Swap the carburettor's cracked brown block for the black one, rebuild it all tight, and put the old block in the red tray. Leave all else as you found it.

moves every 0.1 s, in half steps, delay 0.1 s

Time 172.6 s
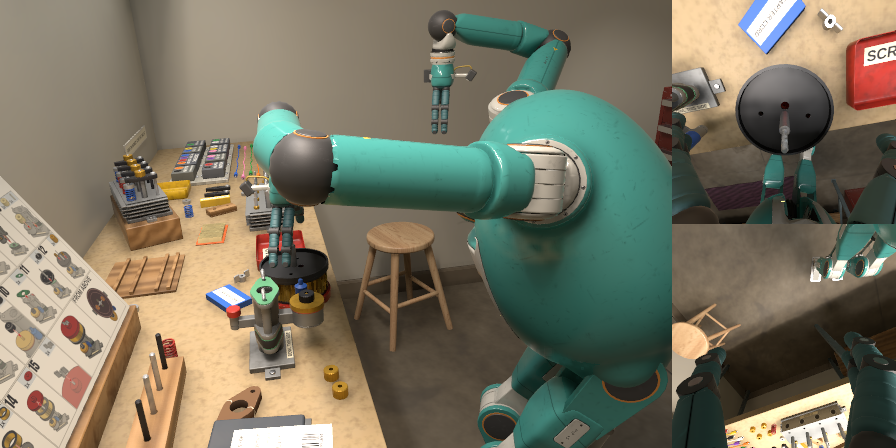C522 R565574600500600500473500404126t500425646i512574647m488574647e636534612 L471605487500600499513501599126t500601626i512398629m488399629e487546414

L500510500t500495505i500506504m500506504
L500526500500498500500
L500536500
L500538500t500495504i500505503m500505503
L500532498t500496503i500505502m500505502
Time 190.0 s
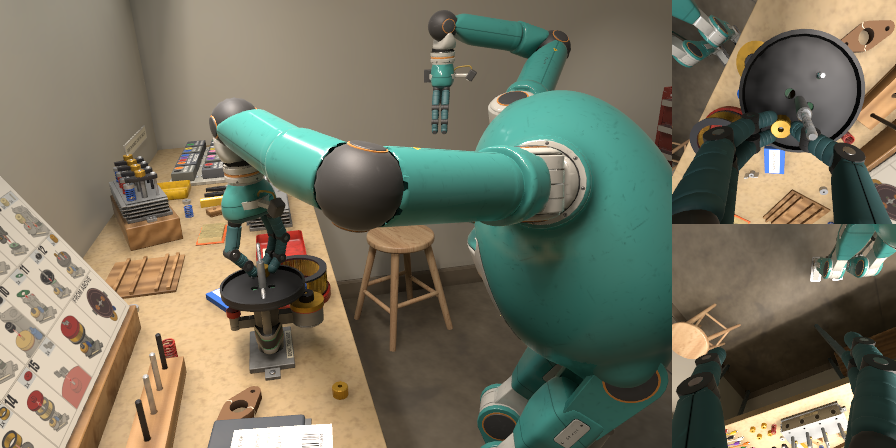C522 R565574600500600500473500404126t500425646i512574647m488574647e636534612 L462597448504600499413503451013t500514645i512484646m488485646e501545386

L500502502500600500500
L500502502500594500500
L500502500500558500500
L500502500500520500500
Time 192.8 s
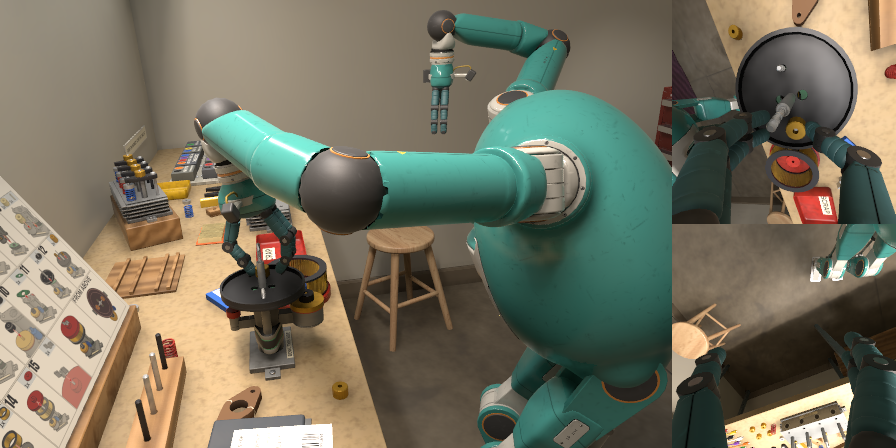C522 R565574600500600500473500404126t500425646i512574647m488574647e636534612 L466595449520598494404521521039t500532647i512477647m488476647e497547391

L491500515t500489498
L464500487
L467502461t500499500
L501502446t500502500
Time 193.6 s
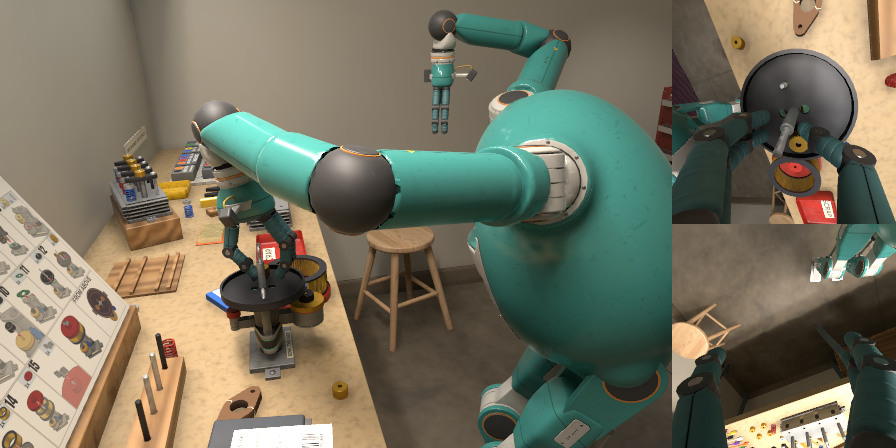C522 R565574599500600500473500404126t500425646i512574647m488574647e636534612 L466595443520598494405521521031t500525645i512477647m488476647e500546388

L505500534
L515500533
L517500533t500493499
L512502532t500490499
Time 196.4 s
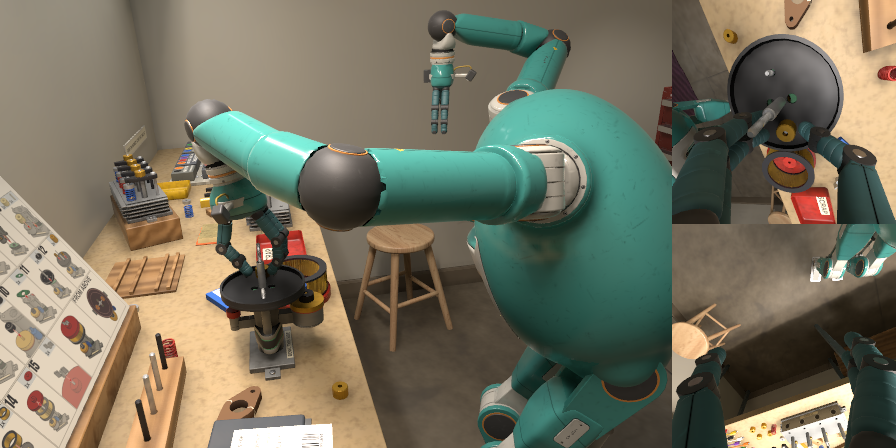C522 R565574600500600500473500404126t500425646i512574647m488574647e636534612 L464595444520598494405521522031t500525645i512477647m488476647e499546389

L517500510
L507500527
L502500531
L508500533t500497500
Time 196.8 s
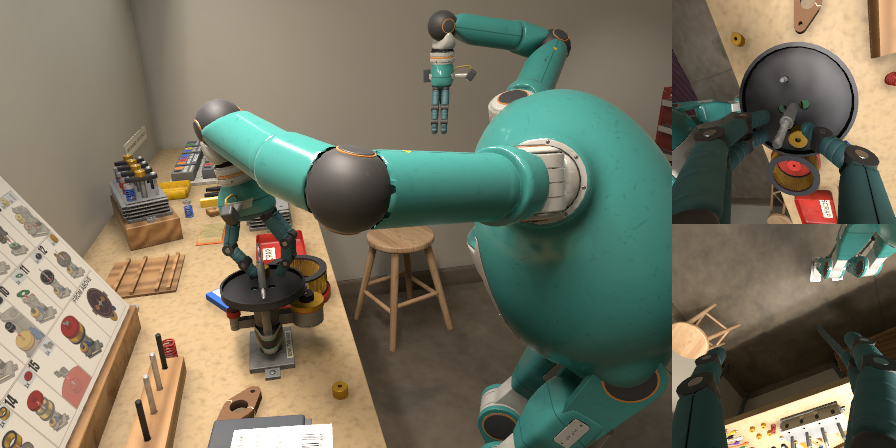C522 R565574599500600500473500404126t500425646i512574647m488574647e636534612 L465595446520598494404521520036t500530646i512477647m488476647e499546389

L516502531t500494499
L516502531t500490499
L505500526t500488498
L478500502t500489498
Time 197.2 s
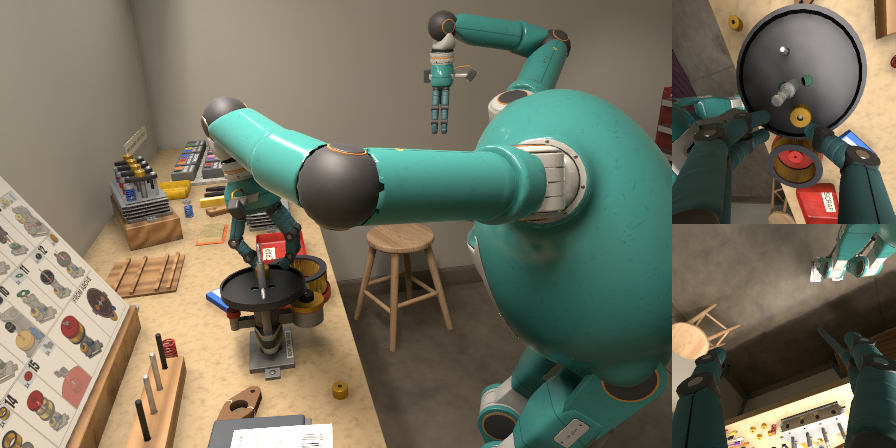C522 R565574600500600500473500404126t500425646i512574647m488574647e636534612 L467595452520598494405521522031t500525646i512477647m488476647e496546393

L458500474t500496499
L481502451t500501500
L517500446t500503500
L527498475t500503501
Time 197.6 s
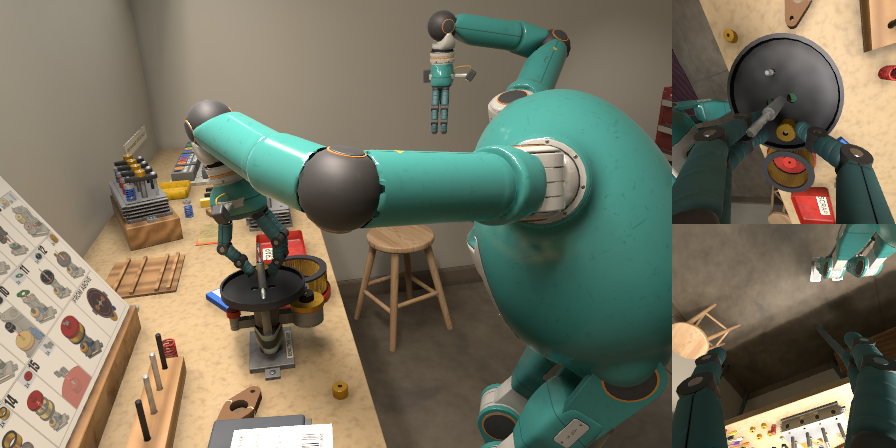C522 R565574600500600500473500404126t500425646i512574647m488574647e636534612 L464596444521598494405521521028t500522645i512477647m488476647e499547389

L517500510t500502500
L505500528
L502500532t500501500
L509500535
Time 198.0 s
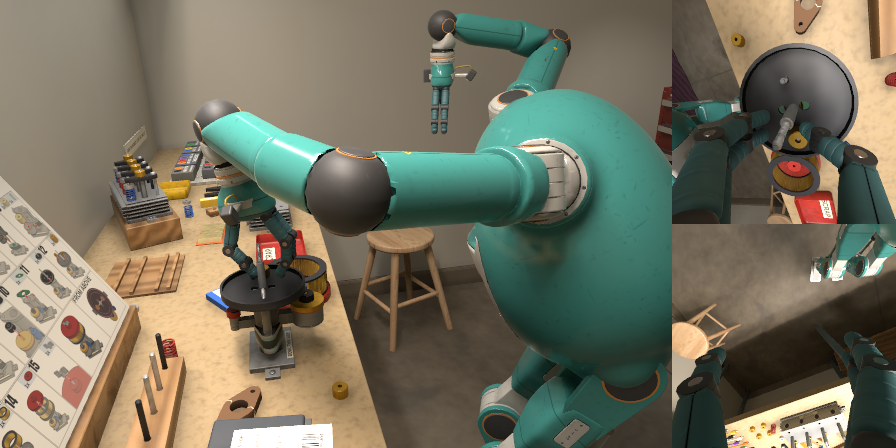C522 R565574599500600500474500404126t500425646i512574647m488574647e636534612 L465595445520598494404521520035t500529646i512477647m488476647e499546389

L517502533501504498500t500495500
L516502531t500492499
L505500526t500489498e488492519
L478500502t500490498e491498515
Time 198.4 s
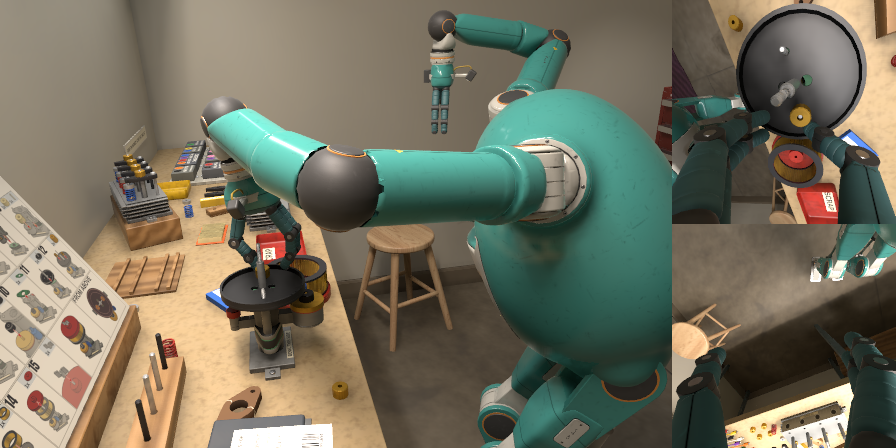C522 R565574600500600500473500404126t500425646i512574647m488574647e636534612 L467596452521598494405521522032t500526646i512477647m488476647e496546393

L458500474t500496499e499500502
L482500453t500501500e516498475
L517500446
L527502475t500503501
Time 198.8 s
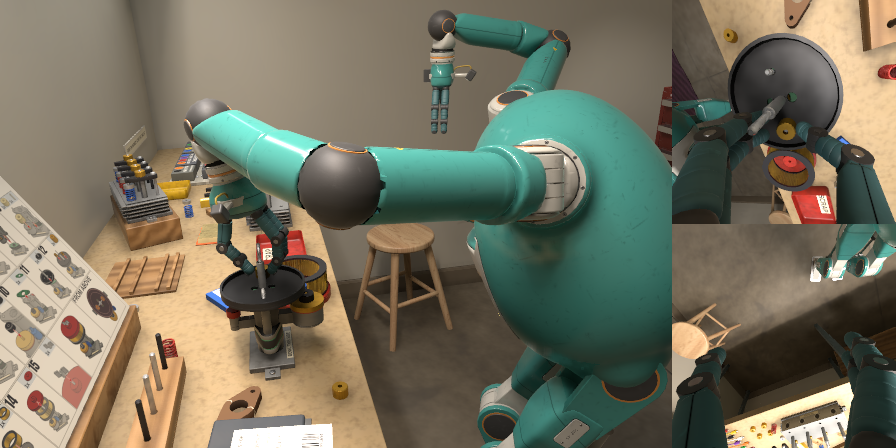C522 R565574600500600500473500404126t500425646i512574647m488574647e636534612 L464596444521598494405522522029t500523645i512477647m488476647e499546389

L518498512
L505500528t500501500
L502500532
L509500535
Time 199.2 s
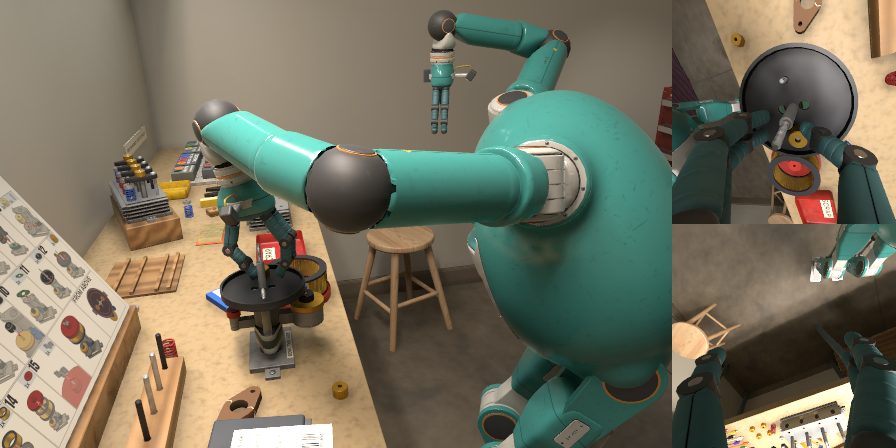C522 R565574599500600500473500404126t500425646i512574647m488574647e636534612 L465595446520598494404521521035t500529646i512477647m488476647e499546390

L519502532t500495499
L516502531t500491499
L505500526t500489498
L477500500t500490498
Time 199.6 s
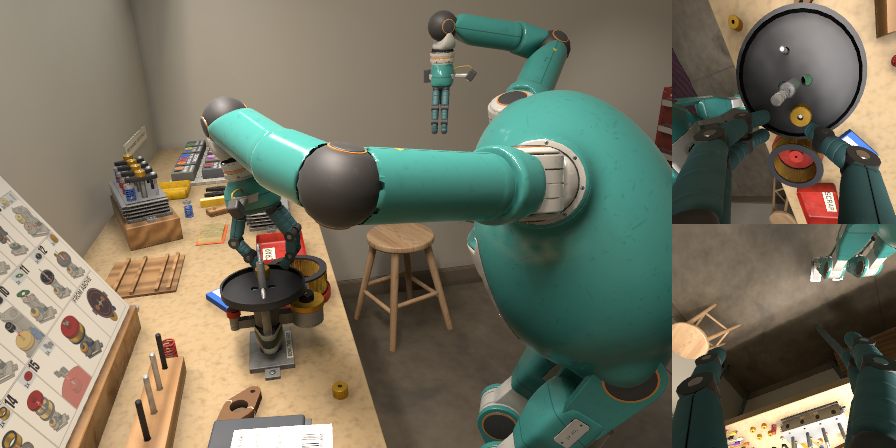C522 R565574600500600500473500404126t500425646i512574647m488574647e636534612 L467595452521598494405521522031t500525646i512477647m488476647e496546393

L458500472t500497500
L482502453t500501501
L518500448t500503501
L527498475
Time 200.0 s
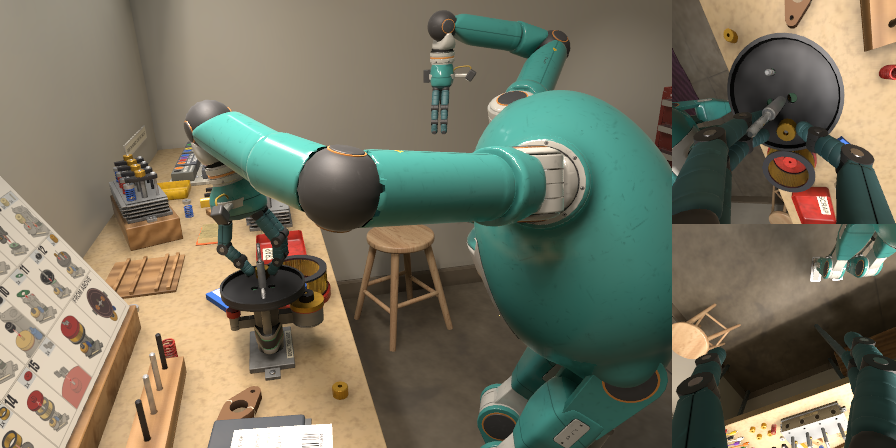C522 R565574600500600500473500404126t500425646i512574647m488574647e636534612 L464596444521598495405522522029t500523646i512477647m488476647e499546389

L517500510
L505502528
L502500532
L511500534
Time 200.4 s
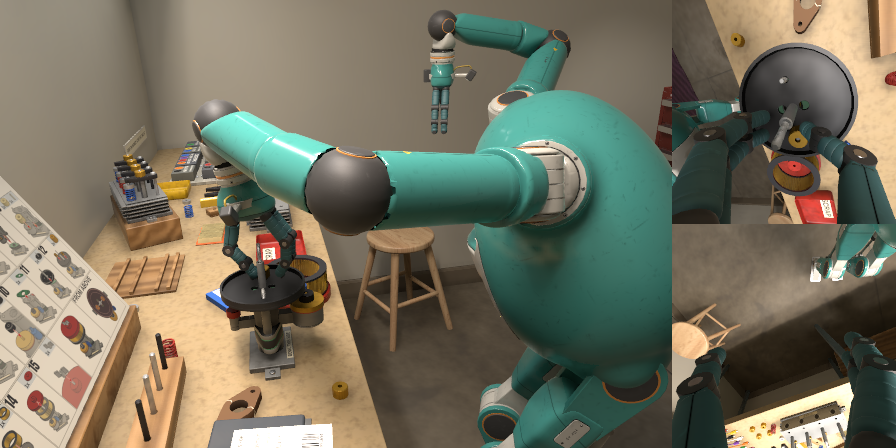C522 R565574599500600500473500404126t500425646i512574647m488574647e636534612 L465595446520598494404521521035t500529646i512477647m488476647e498546389

L519502532t500495499
L516502531t500491498
L505500526t500489498
L478500502t500490498
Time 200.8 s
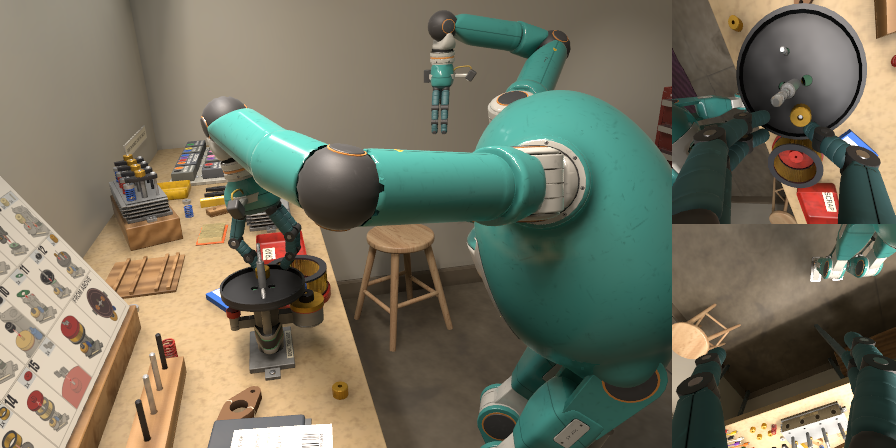C522 R565574600500600500473500404126t500425646i512574647m488574647e636534612 L467595452521598494405521522032t500525646i512477647m488476647e496547393

L455500478t500497499
L465502478t500501500
Lt500503501
hold
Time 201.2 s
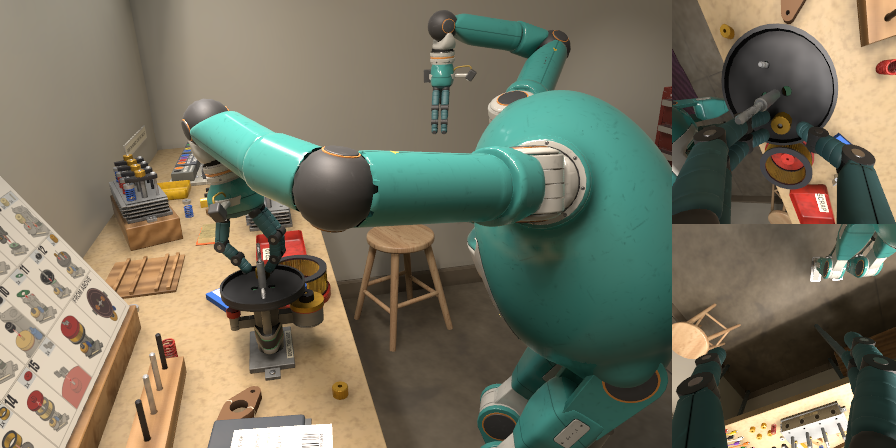C522 R565574600500600500473500404126t500425646i512574647m488574647e636534612 L461596449521598494405522522029t500523645i512477647m488476647e495547394

hold
hold
L516500473
L529500453
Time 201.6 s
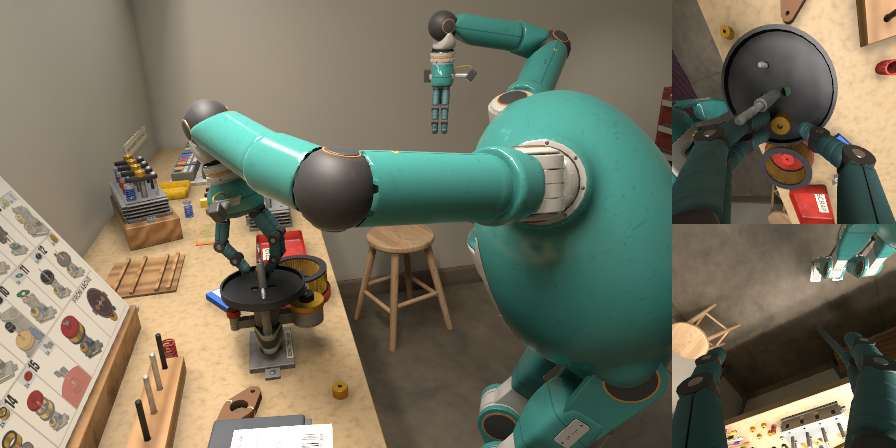C522 R565574600500600500473500404126t500425646i512574647m488574647e636534612 L462596447521598494405522522031t500524646i512477647m488476647e497547392

L528500474
L517500510
L505500528e491494513
L502500532
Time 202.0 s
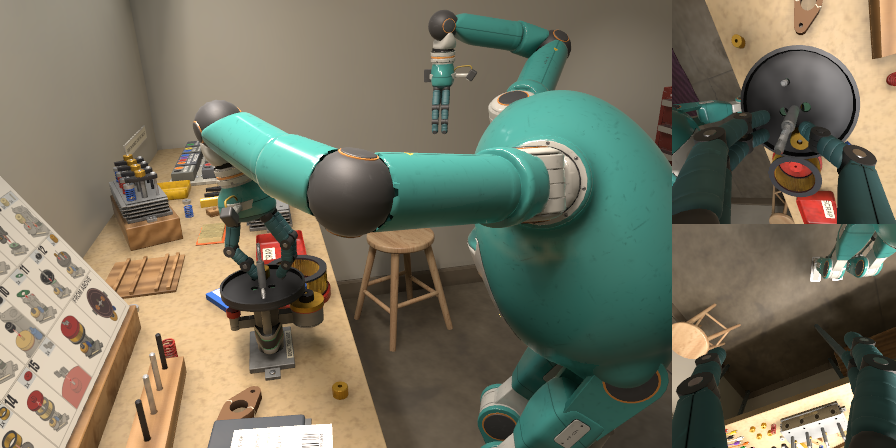C522 R565574599500600500473500404126t500425646i512574647m488574647e636534612 L466596444520598494404521521034t500527646i512477647m488476647e499546389

L510500532t500497499
L518500530t500494499
L516500529t500490498
L505502526t500488498
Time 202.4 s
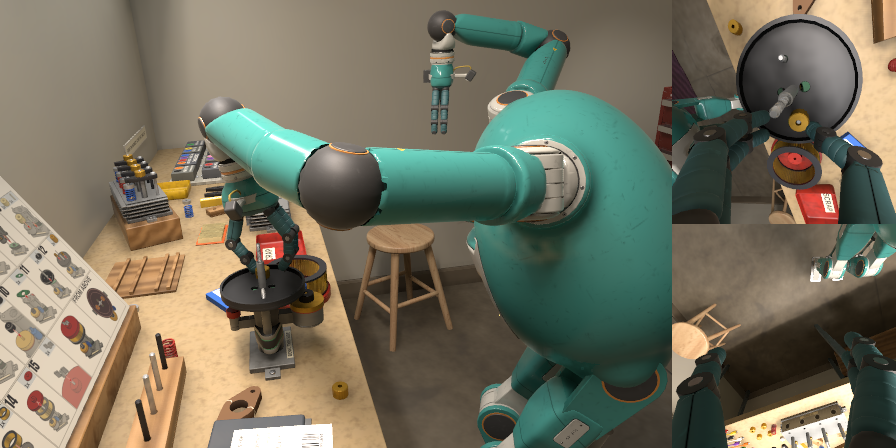C522 R565574600500600500473500404126t500425646i512574647m488574647e636534612 L467595451520598494405521522037t500530647i512477647m488476647e497546392

L478502502t500489498
L458500474t500496499
L481500451t500501500
L517500446t500503501
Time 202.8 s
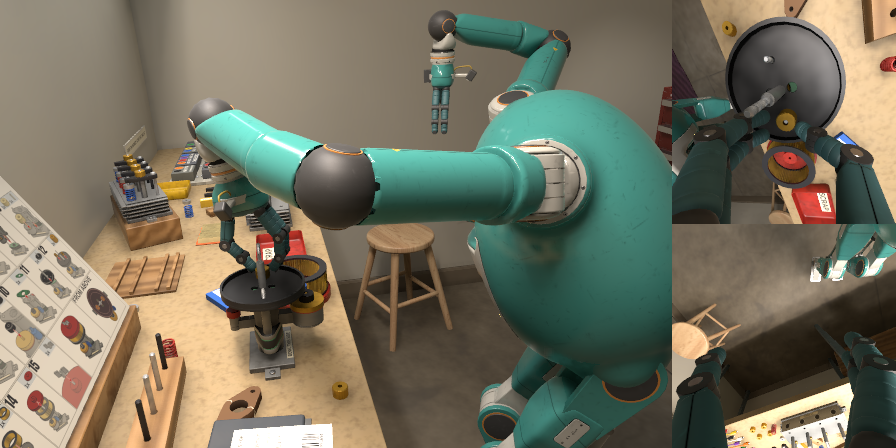C522 R565574600500600500473500404126t500425646i512574647m488574647e636534612 L462596447521598494405522522027t500521645i512477647m488476647e497547392

L527500475t500503501
L518500512
L505500528
L502500532t500501500
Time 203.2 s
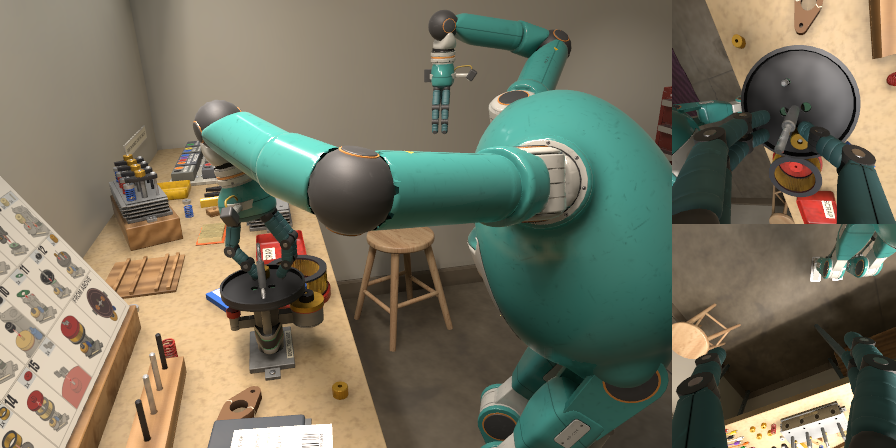C522 R565574599500600500474500404126t500425646i512574647m488574647e636534612 L466596444520598494404521521032t500526646i512477647m488476647e499546389

L509500535
L517500533t500496499
L516500531t500491498
L505500528t500489498
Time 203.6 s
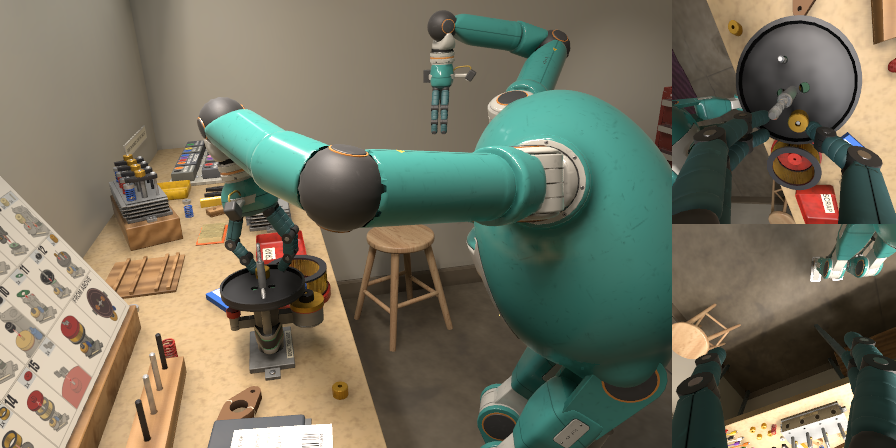C522 R565574600500600500473500404126t500425646i512574647m488574647e636534612 L467596451520598494405521522037t500531646i512477647m488476647e497547392

L478500504t500489498
L458500474t500496499
L481502451t500501500
L517500446t500503501
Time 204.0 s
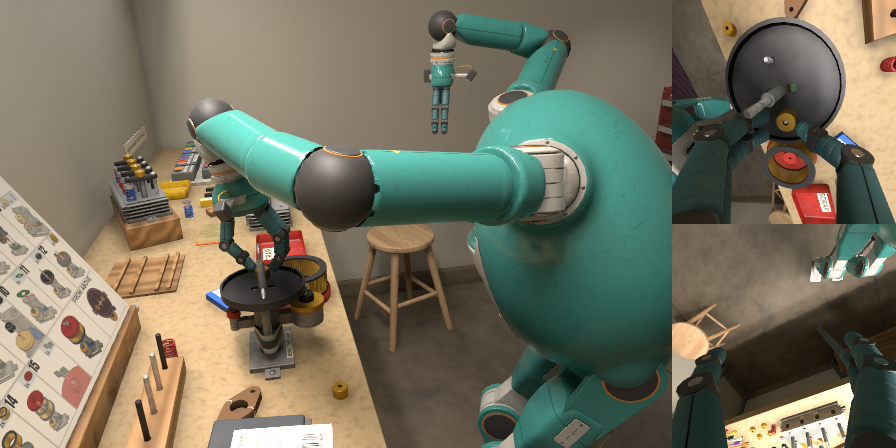C522 R565574600500600500473500404126t500425646i512574647m488574647e636534612 L462596447521598494405522522028t500522645i512477647m488476647e497547392

L527498477
L518500512
L505500528e491494513
L502500532
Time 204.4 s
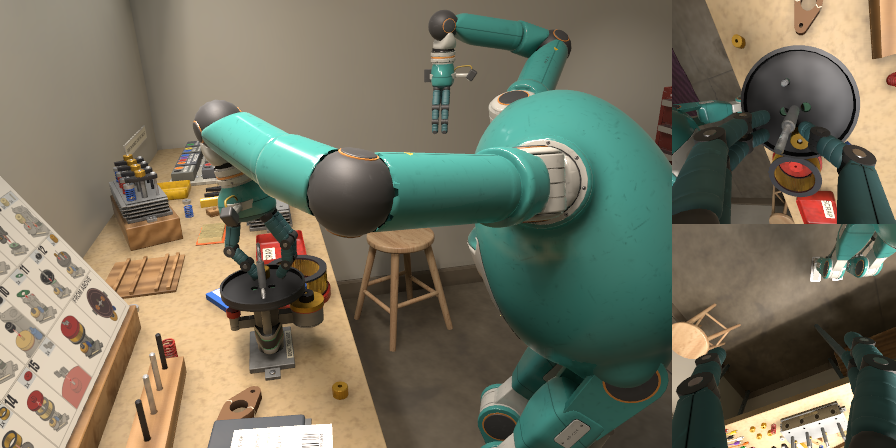C522 R565574599500600500474500404126t500425646i512574647m488574647e636534612 L466595444520598494404521521033t500527646i512477647m488476647e499546389

L511500534
L518502530t500495499
L516502529t500491498
L505502526t500489498
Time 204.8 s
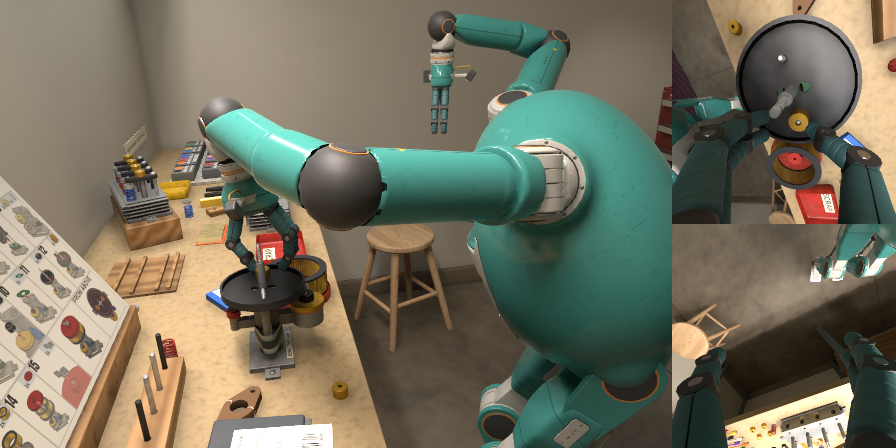C522 R565574600500600500473500404126t500425646i512574647m488574647e636534612 L467595451520598494405521522037t500530647i512477647m488476647e497546392

L478500502t500489498
L458500474t500496499
L482502453t500501500
L517502446
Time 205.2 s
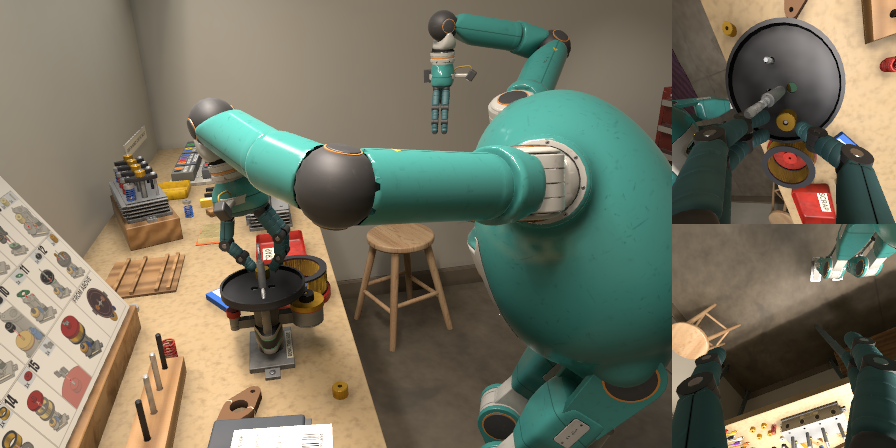C522 R565574600500600500473500404126t500425646i512574647m488574647e636534612 L462596447521598494405522522028t500522645i512477647m488476647e497547392

L527498475t500503501
L518498512
L505500528
L502500532
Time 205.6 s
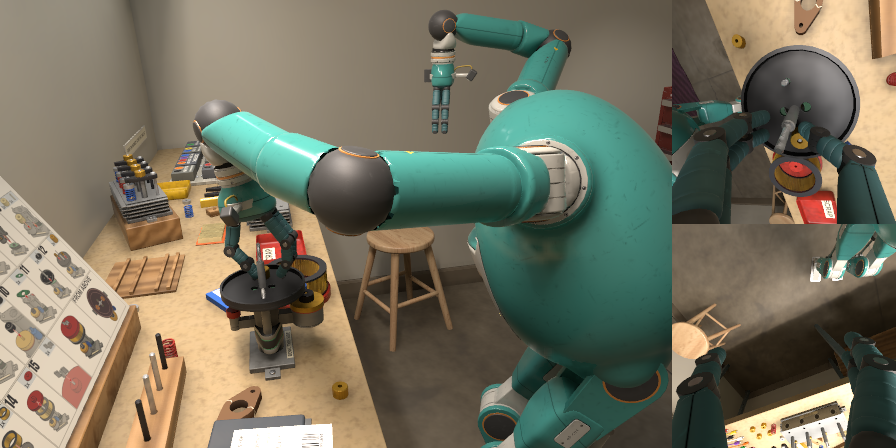C522 R565574599500600500474500404126t500425646i512574647m488574647e636534612 L466595444520598494405521521033t500526646i512477647m488476647e499546389

L509500535
L519502532t500495499
L516502531t500491498
L505500526t500489498
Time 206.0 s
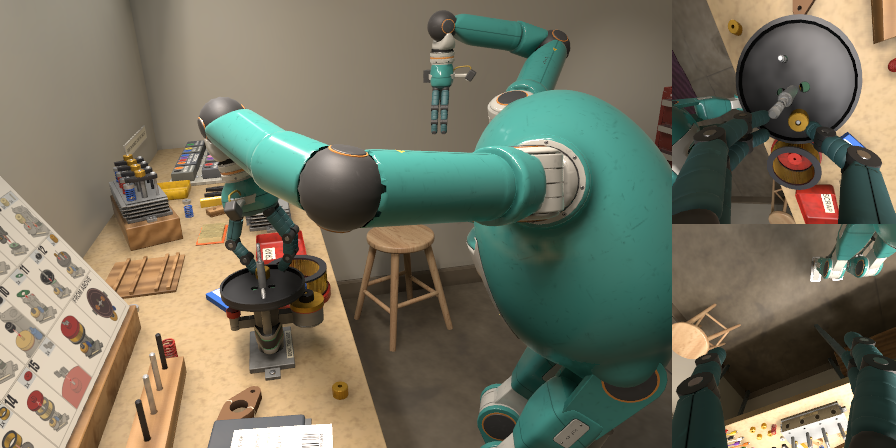C522 R565574600500600500473500404126t500425646i512574647m488574647e636534612 L467596451520598494405521522037t500530647i512477647m488476647e497547392

L478500502t500490498
L455500478t500497499
L465500478t500501500
Lt500503501
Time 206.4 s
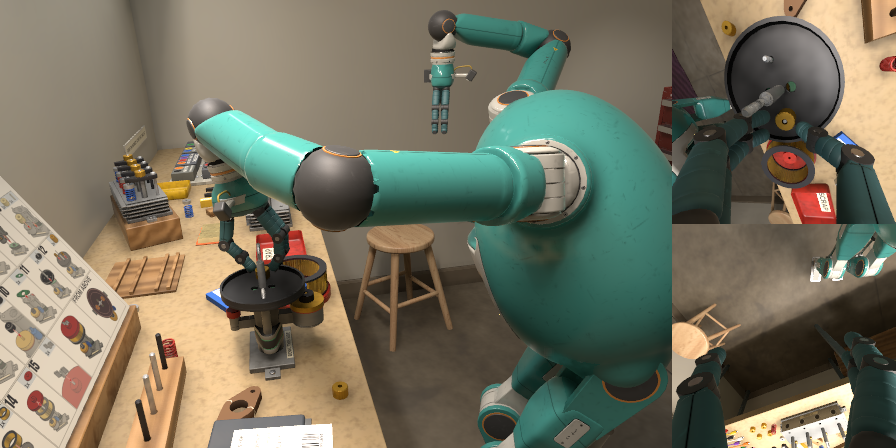C522 R565574600500600500473500404126t500425646i512574647m488574647e636534612 L461596449521598494405522522028t500522645i512477647m488476647e495547394

L500500500
hold
L503500495
L516500473
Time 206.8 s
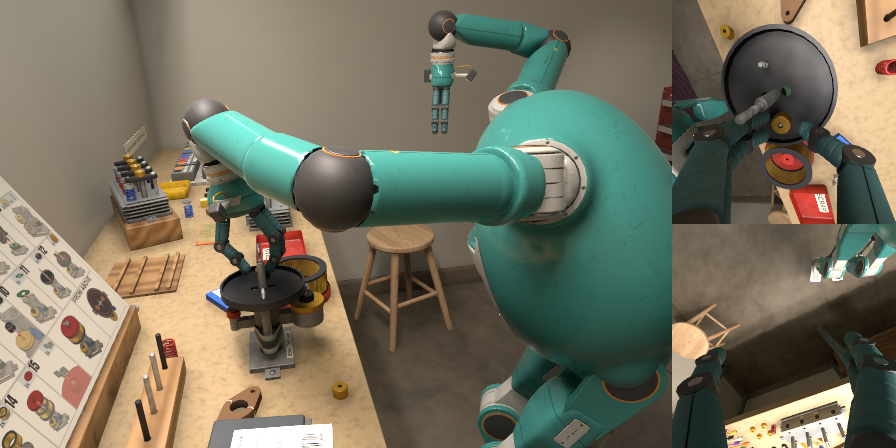C522 R565574600500600500473500404126t500425646i512574647m488574647e636534612 L461596448521598494405522522031t500524646i512477647m488476647e496547393

L528500456
L527500477
L517500510e501492498
L505500528
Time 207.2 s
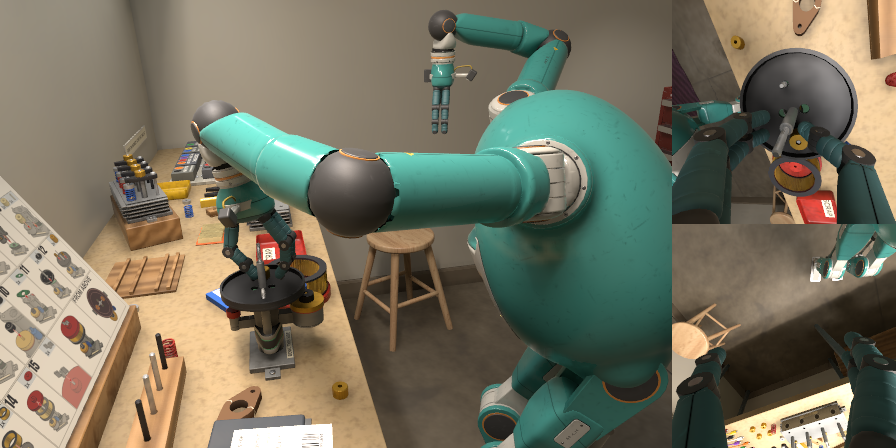C522 R565574599500600500473500404126t500425646i512574647m488574647e636534612 L466596443520598494405521522032t500525646i512477647m488476647e500546388

L502500532
L510500532t500497499
L518500530t500494499
L516502531t500491498
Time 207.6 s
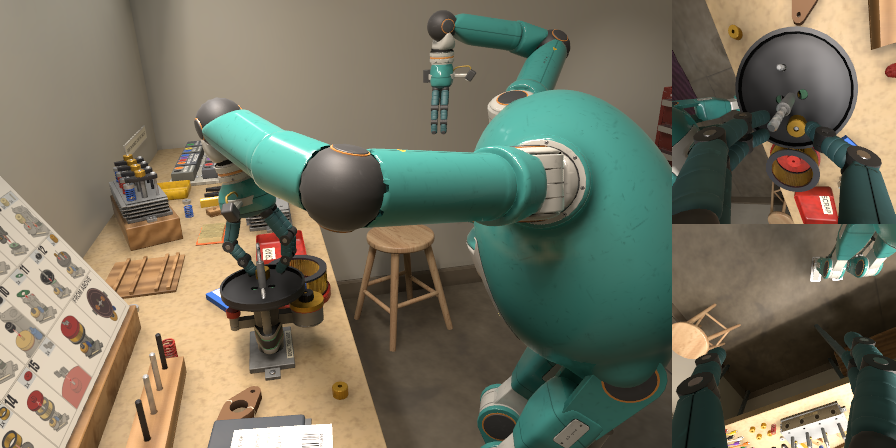C522 R565574600501600500473500404126t500425646i512574647m488574647e636534612 L466595449520598494405521521039t500533647i512477647m488476647e498546391

L505502528t500488498
L478500502t500489498
L457500476501492504500t500496499
L473508476500458523500t500501500
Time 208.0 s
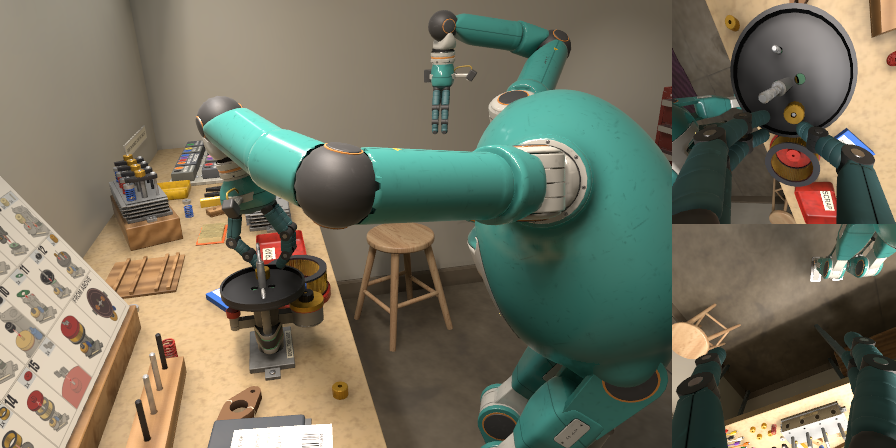C522 R565574600500600500473500404126t500425646i512574647m488574647e636534612 L463596450520598495404520520027t500521645i512477647m488476647e496547393

L499512488500422541500t500503501
L509506496500404531500t500503501
L506500499499400511500
L500502500500400500500e506488499
